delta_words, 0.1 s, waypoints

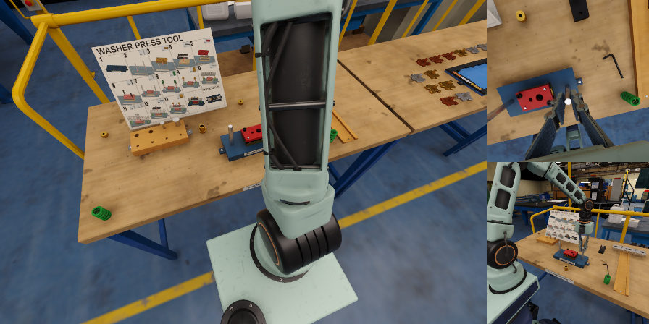R 135 502 521, 1 100 0, 94 -1 34, 15. Base. Camera 625, 0 85 53, 100 0 0

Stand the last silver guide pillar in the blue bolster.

R down 1 away 1 tipaway 0 close 7 B500500500
